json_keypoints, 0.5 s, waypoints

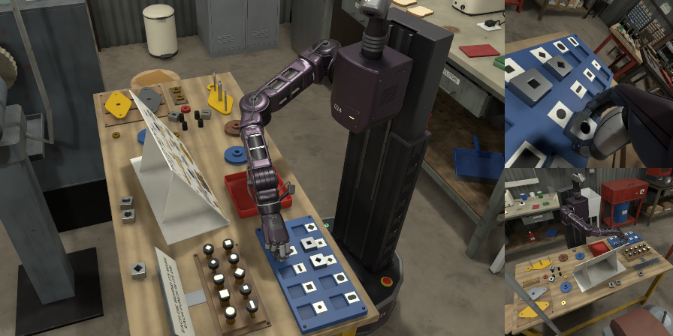R 512 203 852, 2 1 -100, 25 97 1, 33, tips 12 15 104, 20 61 105, 5 61 106, -9 36 47, -18 35 42. Base. Camera 1032 840 1843, -43 -63 -65, -83 56 1
{"arm": {"points": [509.4, 201.9, 971.9, 505.7, 177.5, 851.5, 518.9, 228.5, 852.3], "thumb": [11.8, 15.5, 104.3], "index": [20.2, 60.8, 105.3], "middle": [5.4, 60.8, 105.7], "ring": [-8.6, 36.0, 46.8], "little": [-18.4, 35.4, 42.5]}, "base": [0.0, 0.0, 0.000]}

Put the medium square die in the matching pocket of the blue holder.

{"arm": {"points": [509.2, 201.3, 970.6, 504.3, 172.6, 850.2, 519.7, 232.1, 851.1], "thumb": [12.7, 11.8, 104.3], "index": [20.1, 66.8, 105.3], "middle": [5.4, 66.1, 105.6], "ring": [-8.6, 33.5, 50.9], "little": [-17.9, 33.6, 47.5]}, "base": [-0.3, -0.2, 0.000]}
